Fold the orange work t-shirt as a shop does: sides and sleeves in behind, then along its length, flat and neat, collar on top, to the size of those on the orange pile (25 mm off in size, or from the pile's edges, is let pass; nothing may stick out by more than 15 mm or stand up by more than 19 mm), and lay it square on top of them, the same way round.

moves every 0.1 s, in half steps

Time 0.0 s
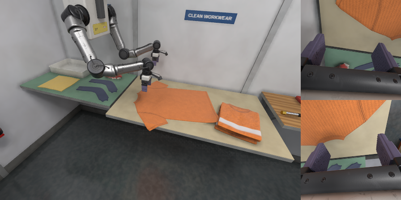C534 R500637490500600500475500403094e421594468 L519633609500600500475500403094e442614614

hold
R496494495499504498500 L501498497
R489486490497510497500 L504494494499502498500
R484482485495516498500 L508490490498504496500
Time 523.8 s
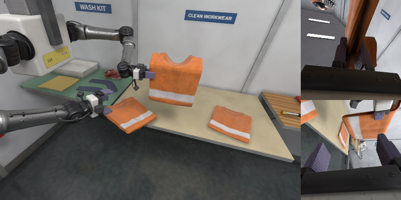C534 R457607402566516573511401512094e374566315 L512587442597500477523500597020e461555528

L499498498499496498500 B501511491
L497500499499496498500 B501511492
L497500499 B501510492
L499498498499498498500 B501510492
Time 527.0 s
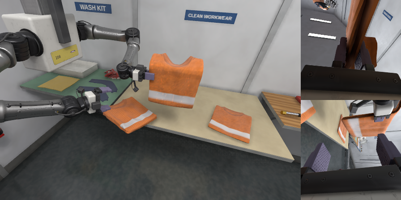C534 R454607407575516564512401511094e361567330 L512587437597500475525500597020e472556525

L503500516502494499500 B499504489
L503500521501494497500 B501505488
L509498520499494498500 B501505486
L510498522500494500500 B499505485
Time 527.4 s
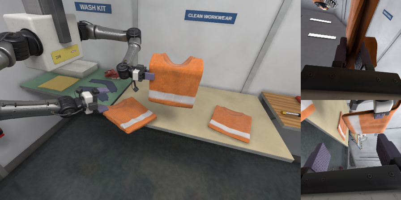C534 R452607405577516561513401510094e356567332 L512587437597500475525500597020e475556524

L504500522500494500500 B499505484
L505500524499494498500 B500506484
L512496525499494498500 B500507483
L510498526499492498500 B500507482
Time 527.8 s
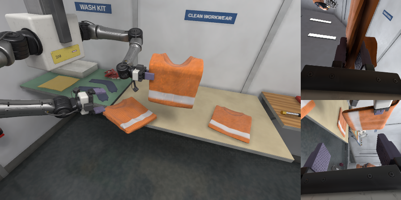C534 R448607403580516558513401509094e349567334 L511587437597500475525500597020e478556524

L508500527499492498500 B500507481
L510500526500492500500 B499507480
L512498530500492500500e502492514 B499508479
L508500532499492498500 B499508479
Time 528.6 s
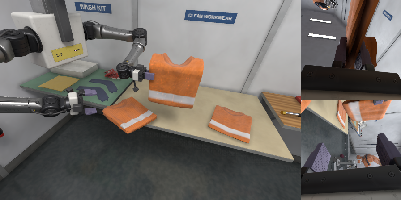C534 R439607398587516547514401508094e332566343 L511587437597500475525500597020e485556522

L512500532500490500500 B498509476
L515498533500490500500 B498510476
L513500534499492498500 B498510476
L515498533499490498500 B497510476
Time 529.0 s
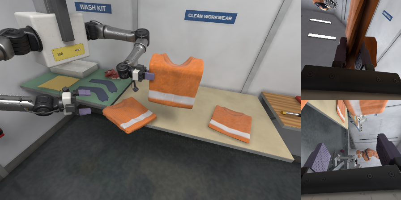C534 R433607397590516540515401507094e322566350 L511587437597500475525500597020e490556521

L515500533500490500500 B497510475
L514500531502490499500 B497510475
L517498532501490497500 B497510475
L515498533499490498500e505496520 B496510475
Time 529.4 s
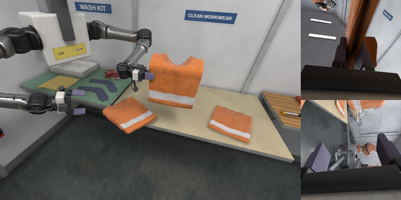C534 R426607396593516533515401505094e313566357 L511587437597500475525500597020e493556520

L517500532499490498500e505496520 B496510475
L514502531500490500500e504494514 B497510476
L518500529500490500500e505496515 B496510476
L519496531499490498500 B495510476
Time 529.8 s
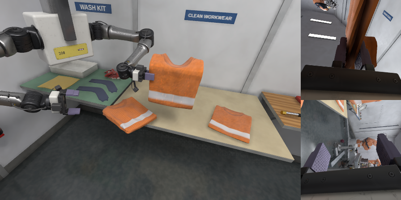C534 R420607396595516526516401504094e303567366 L511587437597500475525500597020e497556518

L516498530499490498500 B495510476
L518500529499492498500 B496509477
L517498527499492498500 B496509477
L516498526500490500500 B495509477
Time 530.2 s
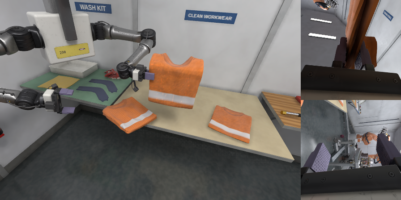C534 R413607396597516519516401503094e294567375 L511587437597500475525500597020e500556517

L514500526502490499500 B495508478
L516500526501492497500 B496508479
L517498523499492498500 B496508480
L518498525499492498500 B495508480
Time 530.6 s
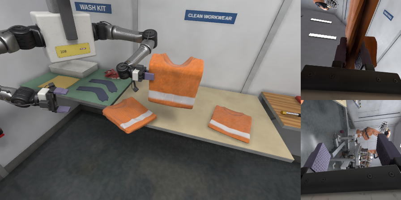C534 R407607397598516514516401502094e287567383 L511587437597500475525500597020e503556515

L515500524500492500500 B495507481
L514500522500494500500 B495507482
L515498519499494498500 B496507483
L515498519499494498500 B496506484
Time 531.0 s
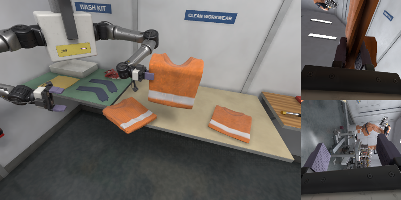C534 R401607398598516507516401501094e281567392 L511587437597500474526500597020e505556515

L515500517500494500500 B496505485
L509500516500494500500 B496505485
L511498515499494498500 B496505486
L511498515499494498500 B496505488
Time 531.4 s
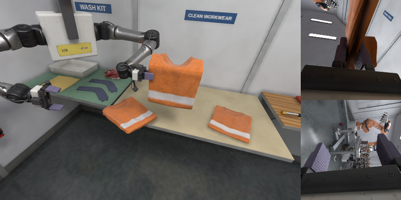C534 R396607400599516503516401500094e276567398 L511587437597500474526500597020e506556513

L510500513 B497504489
L509500511502496499500 B497503490
L509500509 B497503491
L507500510499496498500 B498503492
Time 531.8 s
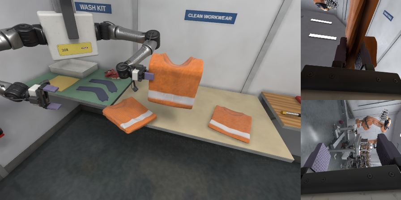C534 R393607401599516500516401500094e272567403 L511587437597500474526500597020e507556513

L509498509 B498503493
L506498504499498498500 B498502494
L503500503 B499501496
L502500504 B500501497
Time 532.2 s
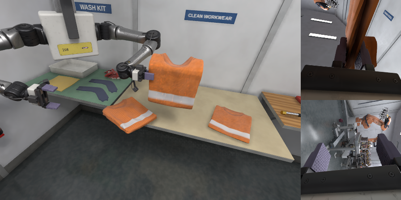C534 R391607402599516498516401500094e271567406 L511587437597500474526500597020e508557513

hold
L501498502500498500500
hold
hold
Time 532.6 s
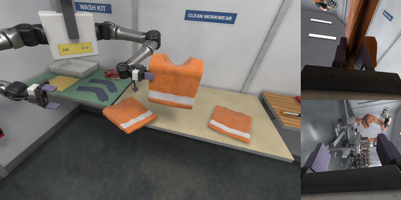C534 R391607402599516498516401500094e270567406 L511587437597500475525500597020e508557512

hold
hold
L502500499
L510502502
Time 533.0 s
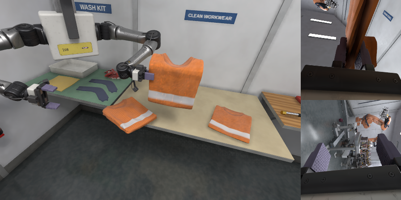C534 R391607401599516498516401500094e270567406 L511587437597500475525500597020e508557512

L519504507499502498500
L524504509
L528504507500504500500
L530506508
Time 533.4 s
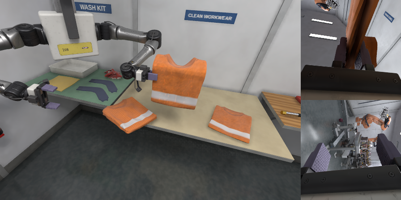C534 R391607401599516498516401500094e270567406 L517588439596501473527500596020e510557516

L534506511499504498500
L535508510501504497500
L538508511502504499500
L540508510500504500500
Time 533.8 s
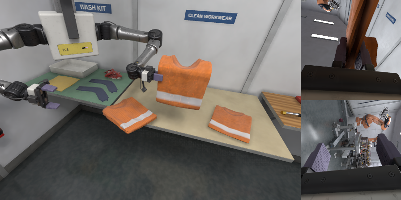C534 R391607401599516498516401500094e270567406 L525590441595501470530500595020e511557522

L543508511499504498500
L543508513499504498500
L543508513499504498500
L545510512500506500500e505494526
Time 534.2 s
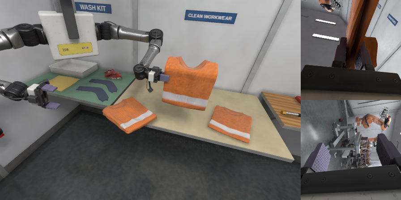C534 R391607402599516498516401500094e270567406 L534592444594500467533500594020e513557529

L548510513500506500500
L549508515499504498500
L549512515501504497500
L548512513502506499500
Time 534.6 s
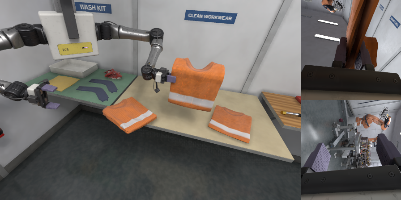C534 R391607402599516498516401500094e270567406 L544594447593500464536500593020e514557535

L548510513500506500500
L547508516499506498500
L546510514
L546510514500504500500
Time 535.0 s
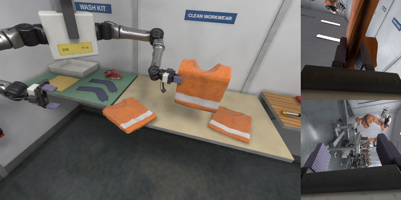C534 R391607402599516498516401500094e270567406 L555597450592500460540500592020e514557540

L545510512500506500500
L543508513e501498511
L542508514499504498500e501498511
L540508510499504498500e501502506
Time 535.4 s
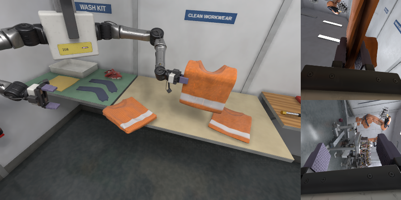C534 R391607401599516498516401500094e271566406 L565599453590500456544500590020e514557543

L538510511499504498500e500504509
L535504510499504498500e500502509
L534506511500504500500e501502502
L530506508e500506504
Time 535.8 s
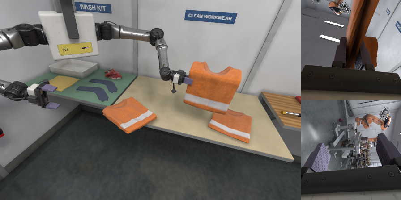C534 R391607401599516498516401500094e270567406 L573601455589500454546500589020e515558544

L528506507499502498500e499504503
L525506506499502498500
L522502505499502498500
L512502503500502500500
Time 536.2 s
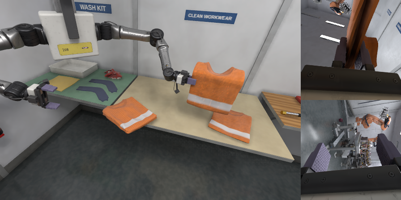C534 R391607401599516498516401500094e270567406 L578602457588500453547500588020e514559544

L503500503
hold
hold
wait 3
L497498499
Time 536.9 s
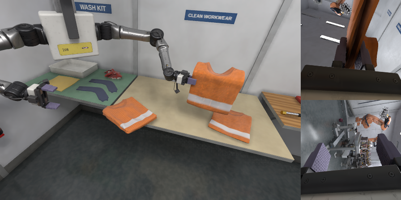C534 R391607401599516498516401500094e270567406 L578602457588500452548500588020e514559545

hold
L500498500
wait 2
L501500502
L502500504 B499500499
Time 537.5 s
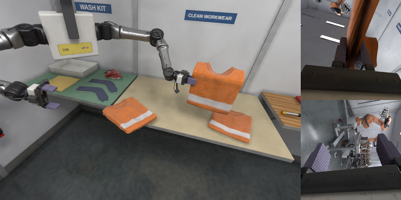C534 R391607401599516498516401500094e270567406 L578602457588500452548500588020e514559545

L503500507499498498500 B499501497
L502500510 B499501496
L508496512499498498500 B499501494
L506498517500496500500 B499502493
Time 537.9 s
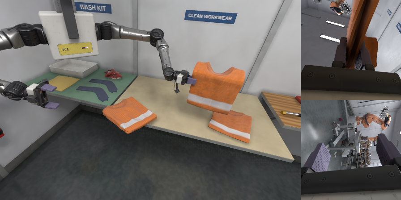C534 R389607402599516497516401499094e269567408 L578602457588500452548500588020e515559545

L507500519 B498502492
L508500523499496498500 B497503490
L507500525499496498500 B497503489
L511498528499494498500 B497503488
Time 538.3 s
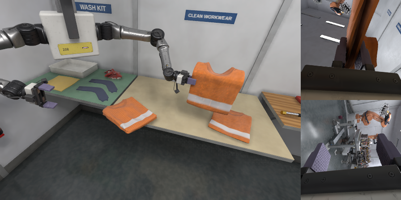C534 R386607403598516494516401499094e266567412 L578602457588500452548500588020e516559545

L512498532499494498500 B497504487
L511498533500494500500 B496504485
L513500538502494499500 B495504484
L511500539499494498500 B495505483
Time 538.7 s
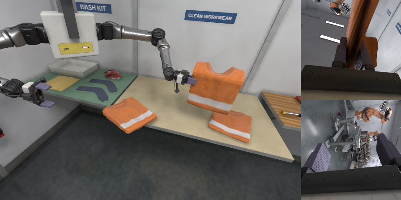C534 R381607404598516489516401498094e262567419 L578602458588500453547500588020e517559546

L515498542499492498500 B495505482
L517498543499492498500 B495505481
L516500543500492500500 B495505480
L516500545500492500500 B494505480
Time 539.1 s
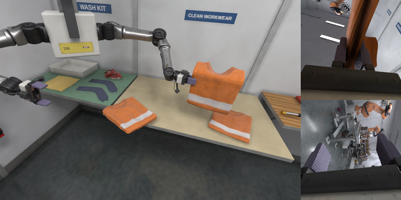C534 R376607406597516485516401497094e257567429 L578602458588500453547500588020e519559547

L518500549499492498500 B494505479
L519500551499490498500e500494529 B493505478
L521498550499490498500e499492531 B493506477
L519498551499490498500e499496531 B493506477
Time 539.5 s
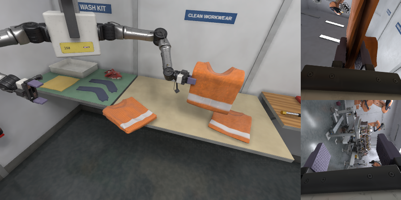C534 R367607410596516477516401496094e251567440 L578602458588500453547500588020e521558547

L524498553502490499500 B493505477
L520502553500490500500 B493505476
L520500553499490498500 B492505475
L522498554499490498500 B492506475
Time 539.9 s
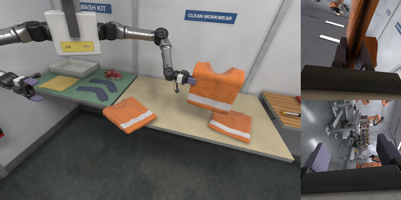C534 R360607414594516470515401495094e245567453 L578602458588500453547500588020e523558547

L523498555499490498500 B492506476
L525496555499490498500 B491505476
L522500554500490500500 B492504476
L522502554500490500500 B492504475
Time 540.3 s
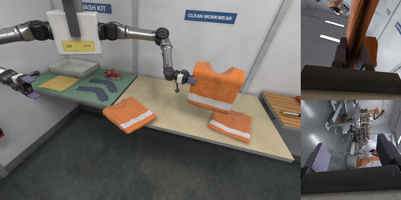C534 R351607420592516463515401494094e241567466 L578602459588500453547500588020e525557548

L523498551499490498500 B492505476
L524498553499490498500 B492505476
L526498552499490498500 B491504477
L523500549500492500500 B492503477
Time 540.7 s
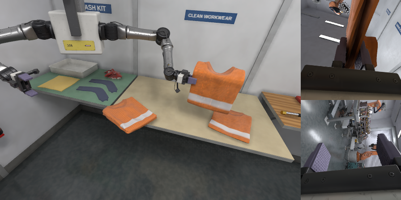C534 R344607425589516457515401493094e237567480 L579602459588500453547500588020e526557548

L523500549500492500500 B492503478
L523498546499490498500 B492503478
L523498545499490498500 B493504479
L520500544500492500500 B493503480
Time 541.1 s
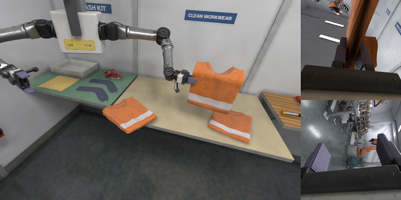C534 R337607431586516451514401492094e234567493 L579602459589500453547500589020e527557548

L523498540499492498500 B493502481
L519502542499492498500 B493502481
L520498539501494497500e495504528 B493502482
L518498536502494499500 B494502484
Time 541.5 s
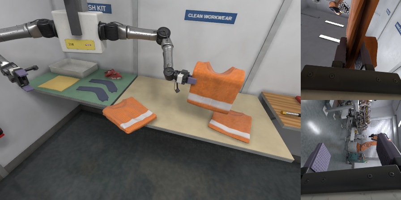C534 R331607437583516446514401491094e231567504 L579602459588500453547500588020e527557548

L517498532500494500500 B495502485
L516500530499494498500 B495502486
L515500528499494498500 B495501487
L514500526 B496501488
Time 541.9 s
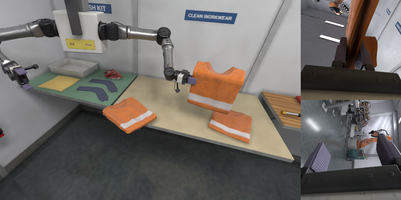C534 R326607441580516443513401490094e230567513 L579602460588500453547500588020e527557548

L512498521500496500500 B496501489
L512496517499496498500 B497501491
L508500516499496498500 B497501492
L508498514 B498500494
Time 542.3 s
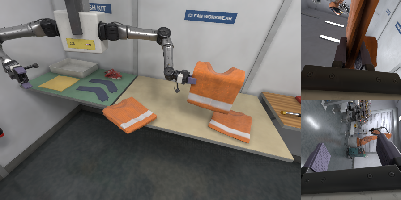C534 R324607444578516440513401490094e229567518 L579602459588500453547500588020e527556548

L505498511500498500500 B498500495
L505500506 B499500496
L503500503
hold
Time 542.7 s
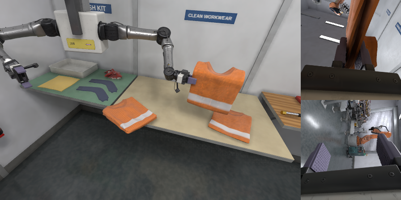C534 R322607445578516439513401490094e229567521 L579602459588500453547500588020e527556548

hold
hold
R518500496500498500500
R535500490
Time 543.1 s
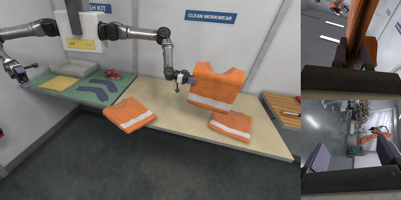C534 R324607445578516440513401490094e229567520 L579602459588500453547500588020e527556548

R546500485500496500500
R551500486501496502500
R554500484501496502500
R559500484500496500500
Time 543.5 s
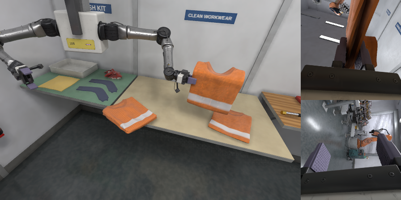C534 R335607442580517442514401490094e234570510 L579602459588500453547500588020e527556548

R562500482500496500500
R567500483501494502500
R572500480501494502500
R576502478501494502500
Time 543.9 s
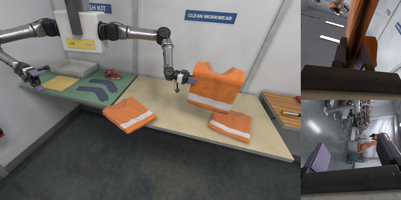C534 R349607438582518445515402490094e243567494 L579602459588500453547500588020e527556548

R579502479501494502500
R581500480501494502500
R584500477501494502500
R586500476501494502500
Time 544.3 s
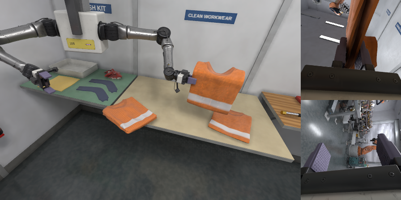C534 R367608433584519450516402490094e258564479 L579602459588500453547500588020e527556548

R588500477501494502500e578498444
R588500477501494502500
R590502476501494502500
R589500474501494502500
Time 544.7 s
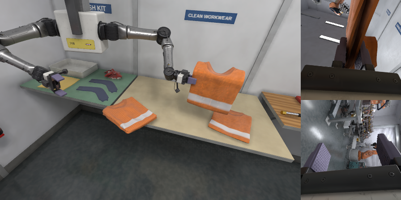C534 R387608428586520454518402491094e275564468 L579602459588500453547500588020e527556548

R590500476501492502500
R588500477501492502500
R588502477501494502500e578512478
R586502476501494502500e576516483
